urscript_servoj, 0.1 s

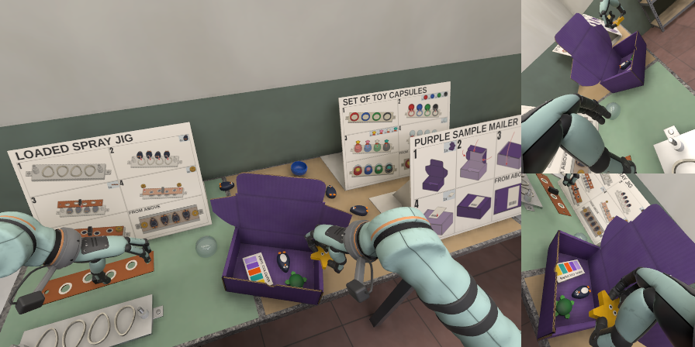R joints 33 28 -30 127 73 -109 49, 398 -61 941, 1 1 -100, 69 73 2, 15, tips 12 18 91, 15 53 92, 5 38 53. L joints -22 81 10 132 99 -52 -3, 323 326 932, 3 -2 -100, -71 71 -3, 66, tips 12 0 104, 18 -78 105, 3 -78 105. Torso joints 273. Base. Camera 127 14 1407, 73 12 -67, 15 -99 -1
servoj([0.5777, 0.4960, -0.5307, 2.2241, 1.2817, -1.8986, 0.8602]) # right
rq_move(208) # right
set_thumb([0.012, 0.018, 0.091]) # right
set_index([0.015, 0.053, 0.092]) # right
set_middle([0.005, 0.038, 0.053]) # right
servoj([-0.3777, 1.4061, 0.1829, 2.2961, 1.7219, -0.9153, -0.0504]) # left
rq_move(47) # left
set_thumb([0.012, 0.000, 0.104]) # left
set_index([0.018, -0.078, 0.105]) # left
set_middle([0.003, -0.078, 0.105]) # left
set_torso([0.273])
set_base([0.000, 0.000, 0.0000])

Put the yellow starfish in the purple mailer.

servoj([0.5813, 0.4926, -0.5343, 2.2219, 1.2803, -1.9015, 0.8638]) # right
rq_move(255) # right
set_thumb([0.012, 0.020, 0.089]) # right
set_index([0.016, 0.046, 0.089]) # right
servoj([-0.3800, 1.4036, 0.1846, 2.2914, 1.7275, -0.9154, -0.0591]) # left
set_thumb([0.013, -0.001, 0.105]) # left
set_index([0.018, -0.079, 0.105]) # left
